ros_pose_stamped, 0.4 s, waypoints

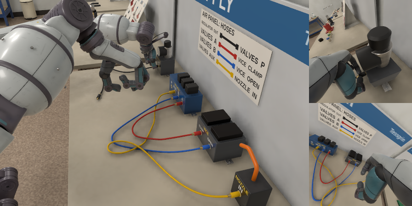R 681 -378 284, 0 0 -100, 95 -31 0, 14, tips 24 34 133, 26 82 135, 8 54 93. L 1001 204 31, 15 -19 -97, -9 -98 17, 2, tips 24 -41 133, 27 -72 136, 9 -55 79. Base. Camera 515 -1000 678, 31 77 -56, 92 -38 -1
right_pose: {position: {x: 0.6812, y: -0.3784, z: 0.2844}, orientation: {x: 0.811, y: 0.585, z: -0.001, w: 0.000}}
right_gripper: {position: 0.0137}
right_thumb: {thumb_x: 0.0245, thumb_y: 0.0341, thumb_z: 0.1329}
right_index: {index_x: 0.0260, index_y: 0.0823, index_z: 0.1353}
right_middle: {middle_x: 0.0080, middle_y: 0.0541, middle_z: 0.0931}
left_pose: {position: {x: 1.0013, y: 0.2036, z: 0.0309}, orientation: {x: 0.992, y: -0.038, z: 0.079, w: 0.091}}
left_gripper: {position: 0.0020}
left_thumb: {thumb_x: 0.0244, thumb_y: -0.0414, thumb_z: 0.1331}
left_index: {index_x: 0.0274, index_y: -0.0722, index_z: 0.1361}
left_middle: {middle_x: 0.0086, middle_y: -0.0555, middle_z: 0.0785}
base: {forward: 0.0000, left: 0.0000, turn_left: 0.000}

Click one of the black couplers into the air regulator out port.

right_pose: {position: {x: 0.6804, y: -0.3783, z: 0.2850}, orientation: {x: 0.811, y: 0.585, z: -0.001, w: 0.001}}
right_gripper: {position: 0.0141}
right_thumb: {thumb_x: 0.0245, thumb_y: 0.0339, thumb_z: 0.1329}
right_index: {index_x: 0.0260, index_y: 0.0822, index_z: 0.1354}
right_middle: {middle_x: 0.0080, middle_y: 0.0541, middle_z: 0.0933}
left_pose: {position: {x: 0.9878, y: 0.2044, z: 0.0286}, orientation: {x: 0.992, y: -0.038, z: 0.078, w: 0.091}}
left_gripper: {position: 0.0000}
left_thumb: {thumb_x: 0.0254, thumb_y: -0.0566, thumb_z: 0.1269}
left_index: {index_x: 0.0294, index_y: -0.0578, index_z: 0.1286}
left_middle: {middle_x: 0.0086, middle_y: -0.0545, middle_z: 0.0866}
base: {forward: -0.0001, left: 0.0000, turn_left: 0.000}
